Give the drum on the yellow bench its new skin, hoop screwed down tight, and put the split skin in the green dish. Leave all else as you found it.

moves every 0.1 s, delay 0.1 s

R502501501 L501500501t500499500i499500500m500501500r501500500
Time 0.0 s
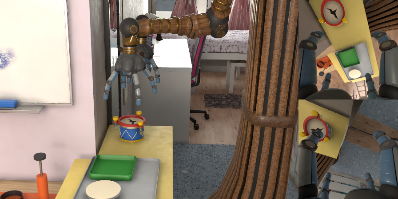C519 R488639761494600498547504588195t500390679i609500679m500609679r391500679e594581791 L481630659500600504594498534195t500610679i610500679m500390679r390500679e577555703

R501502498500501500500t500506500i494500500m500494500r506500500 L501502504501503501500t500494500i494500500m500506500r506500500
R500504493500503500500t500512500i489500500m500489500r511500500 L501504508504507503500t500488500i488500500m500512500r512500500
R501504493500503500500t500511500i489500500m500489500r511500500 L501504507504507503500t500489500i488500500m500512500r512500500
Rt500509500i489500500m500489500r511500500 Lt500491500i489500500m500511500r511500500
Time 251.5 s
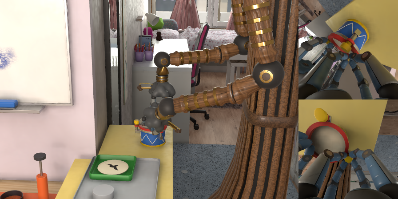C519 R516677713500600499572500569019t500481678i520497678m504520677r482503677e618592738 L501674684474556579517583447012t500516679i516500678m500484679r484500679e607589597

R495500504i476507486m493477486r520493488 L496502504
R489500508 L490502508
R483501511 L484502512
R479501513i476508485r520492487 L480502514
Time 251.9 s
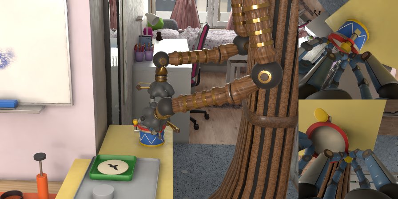C519 R513676715500600500572500569019t500481678i520497678m503520677r482502677e614593738 L499675686474556579517583447012t500515679i516500678m500484679r484500679e603590599

R476500514 L477501515
R476501514 L476501516
R475501514m493477485r521491487 L476502517
R476500514 L477502517
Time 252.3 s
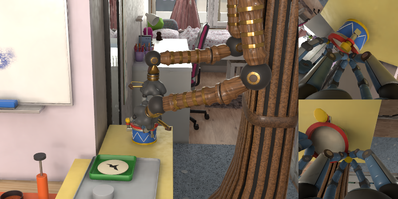C519 R503677720501600499572500569019t500481678i520498677m502520678r481502677e604594737 L488675692474556579517583447012t500516679i516500678m500484679r484500679e593593605

R478501514i477508485 L479501515t500504502
R481501513 L482500512
R486501510 L486500509
R491501507i478508487m495477486 L490501507t500501500
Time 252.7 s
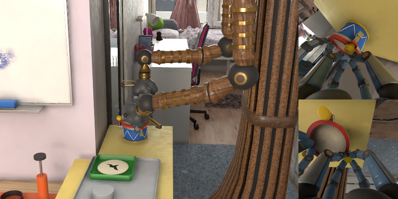C519 R493676726501600499572500569019t500480678i519499677m500519677r480500677e596595737 L479675697474556579517583447015t500518680i516500678m500484679r484500679e586594610

R495501504
R499501502 Lt500501500
L501500501
Lt500501501
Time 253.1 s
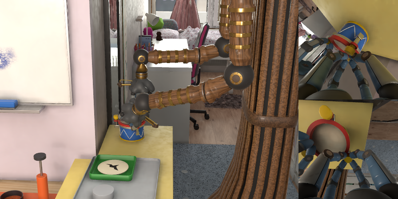C519 R491676727501600499572500569020t500480678i520500677m500520677r480500677e595595737 L477675699474556579517583447013t500517679i516500678m500484679r484500679e584594611

hold
hold
hold
hold
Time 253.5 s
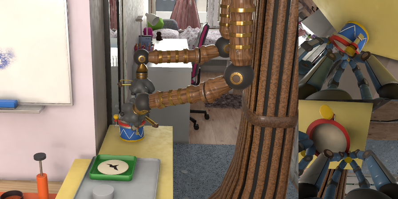C519 R492676727500600499572500569020t500481678i520500677m500520677r480500677e595595737 L477675699474556579517583447012t500516679i516500678m500484679r484500679e584594611

hold
Lt500502501
Rt500512493i482504490m496481489r518496490
R500500501500500501500t500505498i493502497m498492497r507498497 L501500501
R500500501500499501500t500499500i501500500m500501500r499500500 L501498500
